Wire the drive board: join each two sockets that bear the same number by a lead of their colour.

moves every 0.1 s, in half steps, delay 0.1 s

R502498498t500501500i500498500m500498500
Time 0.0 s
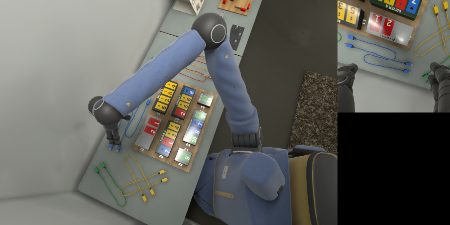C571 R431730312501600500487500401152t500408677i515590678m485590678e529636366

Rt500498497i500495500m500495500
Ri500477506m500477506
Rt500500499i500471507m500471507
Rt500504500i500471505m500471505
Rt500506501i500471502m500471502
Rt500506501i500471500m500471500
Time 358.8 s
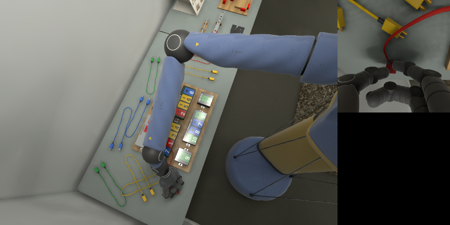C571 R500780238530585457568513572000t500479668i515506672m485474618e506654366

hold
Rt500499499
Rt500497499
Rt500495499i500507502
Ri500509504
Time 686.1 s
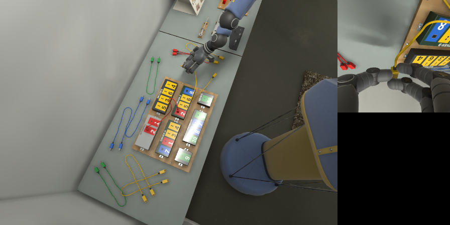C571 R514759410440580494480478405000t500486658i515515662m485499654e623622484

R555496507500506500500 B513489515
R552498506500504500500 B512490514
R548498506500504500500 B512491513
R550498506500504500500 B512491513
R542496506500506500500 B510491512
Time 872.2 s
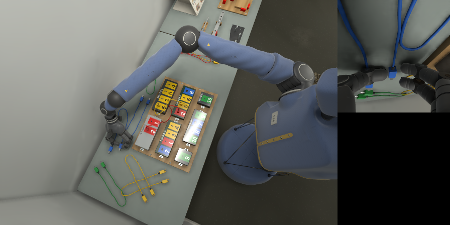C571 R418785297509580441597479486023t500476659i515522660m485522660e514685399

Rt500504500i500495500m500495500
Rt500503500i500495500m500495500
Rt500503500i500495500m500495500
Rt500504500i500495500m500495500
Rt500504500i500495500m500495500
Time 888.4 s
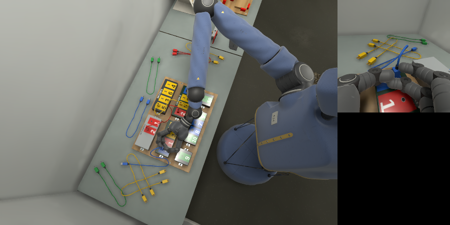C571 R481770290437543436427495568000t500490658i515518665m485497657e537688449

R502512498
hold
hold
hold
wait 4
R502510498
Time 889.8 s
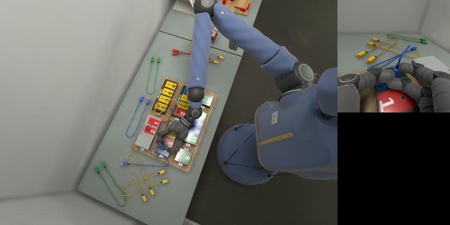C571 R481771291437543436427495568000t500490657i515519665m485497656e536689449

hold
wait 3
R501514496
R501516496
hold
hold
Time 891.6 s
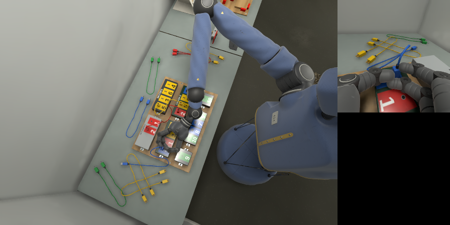C571 R481772290436543436427495568000t500490657i515519665m485497656e536689449

R501512496
R501508496
R501506496
R501504496
R501502496
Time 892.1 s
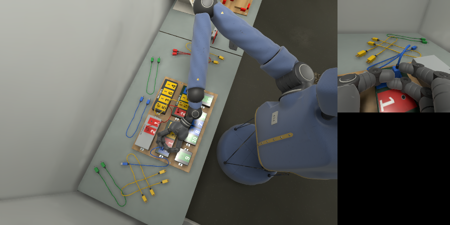C571 R481772290437543436427495568000t500490657i515519665m485497656e536688449

R501500496
R501498496
R501496496
hold
R502496498
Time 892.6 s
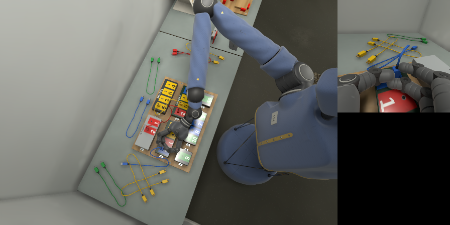C571 R481772290437544436427495568000t500490657i515519665m485497656e536688449

hold
R502496498t500515491m500493496
Rt500512493i500479487m500495497
Rt500509495i500482489m500498499
Rt500507497i500483491m500499500
R502496498
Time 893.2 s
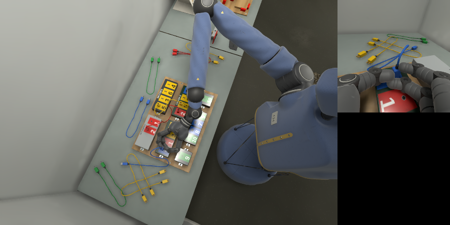C571 R481772290437544436427496568000t500490657i515518665m485498656e536688449

hold
R502494498
Rt500509495i500482489m500497498
R502494498t500511493i500481488m500495497
R502496498t500511493
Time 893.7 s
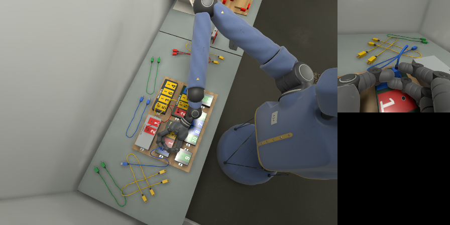C571 R481771290437544436427496568000t500490658i515516665m485498657e537687449

Rt500509495i500486493m500497499
Rt500509494i500486492m500497498
Rt500510494
Ri500485492m500496498
Rt500511493
Ri500485491m500496497
Rt500512493i500484491m500495497
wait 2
Rt500510493i500486491m500498497
Rt500500497i500495494m500509500
Rt500489501i500506497m500517502
Rt500484502i500509498m500523503
Rt500485502i500511499m500520503
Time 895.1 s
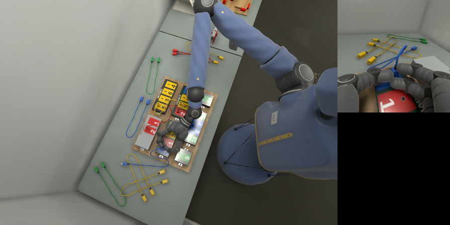C571 R481771290437544436427496568004t500485657i515516660m485508658e537687449

Rt500492500i500507500
Ri500503500
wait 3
Rt500501500
hold
hold
R507486513
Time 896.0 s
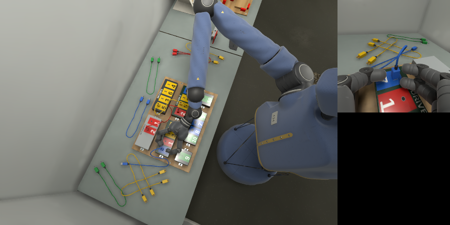C571 R481771290437544436427496568027t500474658i515525660m485524660e537687449

R511470526
R511438526e541460532
R509412516e545434519
R505392505e547418509
R504390499
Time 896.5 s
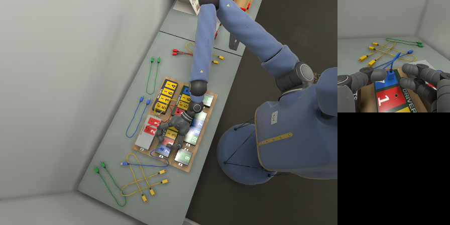C571 R482760295437543435427496568027t500475658i515525660m485524660e544679454

R504398497
R502414498
R502448498e523470503
hold
R502498498
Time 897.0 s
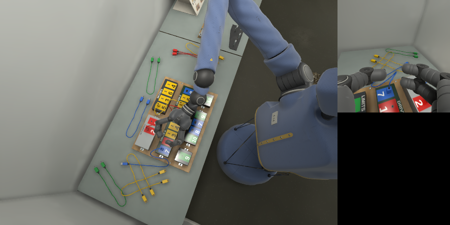C571 R483737296437544436427496568027t500475658i515525660m485524660e553663454

hold
B499501500
B493505500
B483514500
B471523500
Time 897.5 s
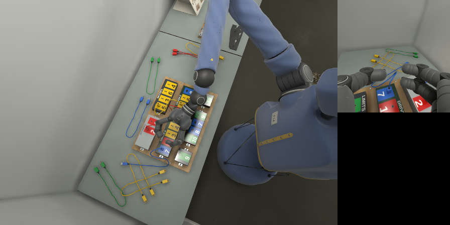C571 R483738295437544436427496568027t500475658i515525660m485524660e554663453

B461531500
B454535500
B454536500
B458533500
B465528499
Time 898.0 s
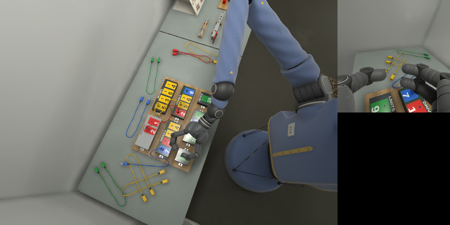C571 R503737278437544436427495568027t500475658i515525660m485524660e573662437

B476519499
B488509500
hold
hold
hold
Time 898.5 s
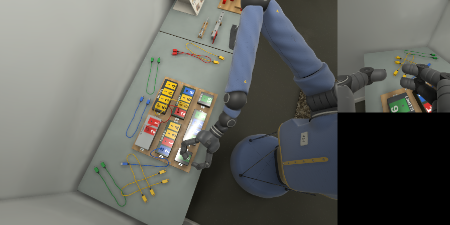C571 R513737270437544436427496569027t500475658i515525660m485524660e584663429

hold
hold
hold
hold
R471498500489512486500
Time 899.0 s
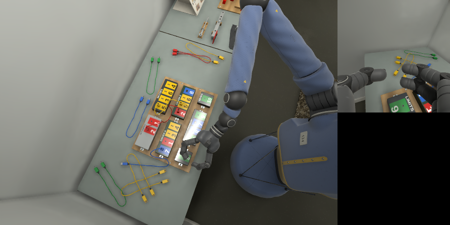C571 R513737270437544436427495568027t500475658i515525660m485524660e584663428

R442496497476526472500
R432498498468534464500e475508479
R438498498466534464500e480504480
R445494499466536464500
R449494500466536464500
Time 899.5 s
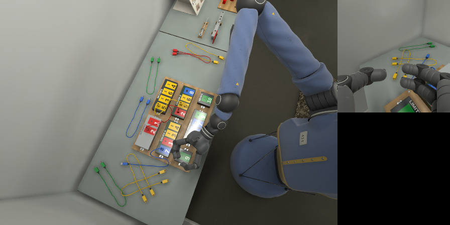C571 R500738270435547440445526580027t500475658i515525660m485524660e579663424

R453496497464538464500
R453498499465538466500
R457496499465538468500
R459496498465538466500e479506478
R461496498465538468500e479504476
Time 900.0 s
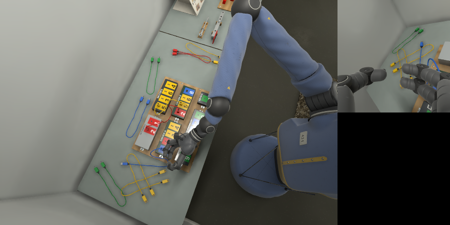C571 R487737270432551448487562577027t500475658i515525660m485524660e574665418

R461496498463540469500e479508478
R461498498463540469500
R461498498463540469500
R463496499463540471500
R463496497463542471500
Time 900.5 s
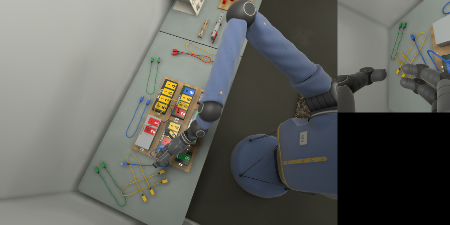C571 R476737270431556454532581550027t500475658i515525660m485524660e568666411

R463496497464542473500
R463496497464542473500e478512474
R465496499464542473500
R463496499464542473500
R463498499464542475500
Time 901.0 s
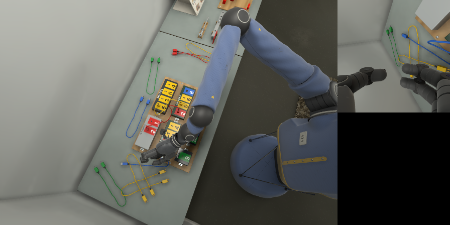C571 R466737270431561461564577505027t500475658i515525660m485524660e563669405

R463498497465542477500
R463498497466544474500
R463498497464546475500
R463500497465544477500e477516468
R461502500465546477500e477520468
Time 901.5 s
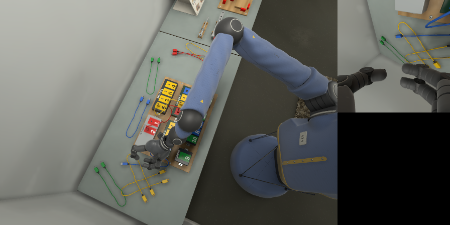C571 R455737270432567468573553456027t500475658i515525660m485524660e557675397

R461502500467546478500e474522464
R461506498467546478500e472530463
R459508498467546478500e474528462
R457514499467548478500
R457516499467548478500
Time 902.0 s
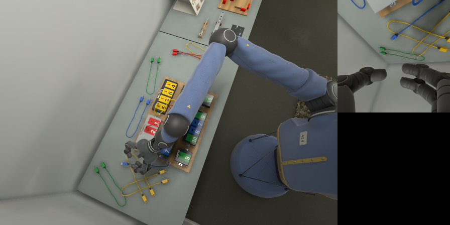C571 R444740271436572474554519418027t500475658i515525660m485524660e551680388

R456522497469548480500
R457530499469548480500
R461540498470546482500
R467542501476538484500
R478538500486528491500
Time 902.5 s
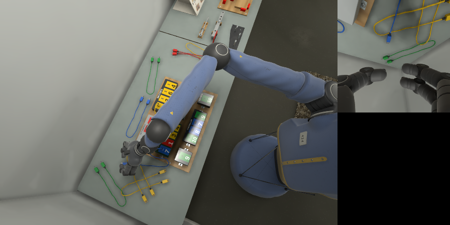C571 R433747270441578480514485402027t500475658i515525660m485524660e544689377

R489520498493514495500
R499504496
hold
hold
R502498498
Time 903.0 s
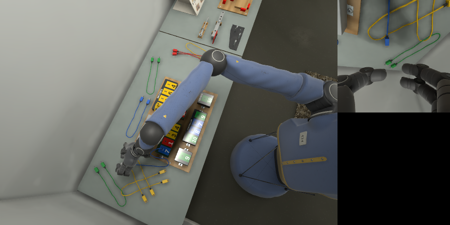C571 R430753271443580481501478402027t500475658i515525660m485524660e543693374

hold
R502514498t500501500i500499500m500499500e498508498
R501540496t500503499i500497499m500497499e496522503
R499568496t500501500i500499500m500499500
R499584494t500503499i500497499m500497499
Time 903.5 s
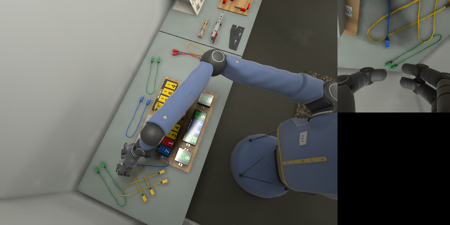C571 R429757270443580481501478402025t500476658i515524660m485523660e542694374

R501582494t500501500i500499500m500499500
R501568494t500499501i500500501m500501501
R501550496m500501501
R502538498t500499501
R502526498e501516504
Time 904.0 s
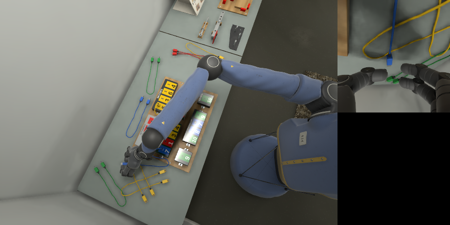C571 R429776270443580481501478402023t500476658i515523660m485522660e540706374

hold
hold
hold
R502496498500500500500
hold
hold
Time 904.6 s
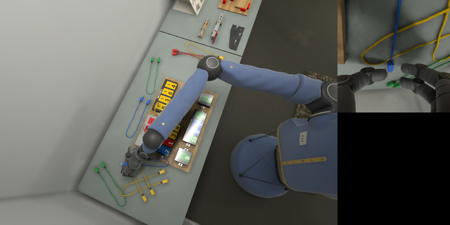C571 R429779269443580481501478403024t500476659i515523660m485522660e540707375

hold
R504496497
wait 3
R498508500
R494518501500502500500
R492522500
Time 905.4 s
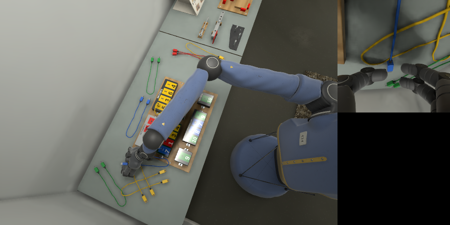C571 R429780269443580481501478403024t500476659i515523660m485522660e540707375

R496516499
R500510498
R502506498
R502506498
R502506498
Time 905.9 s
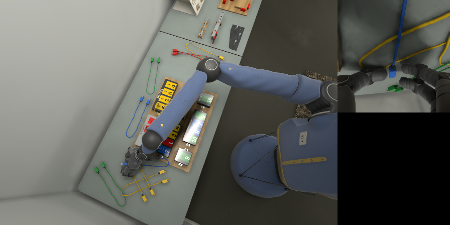C571 R427784270443580481500478403024t500476659i515523660m485522660e540710374

hold
hold
Rt500505501i500495500m500495500
hold
Ri500495500m500495500
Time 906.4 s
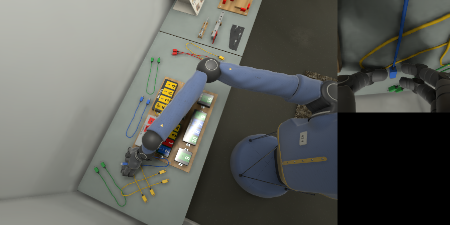C571 R427785270443580482500478402022t500477658i515522660m485522660e540710374

Rt500504500i500495500m500495500
Ri500495500m500495500
Rt500498500i500495500m500495500
Ri500495500m500495500
Ri500495500m500495500
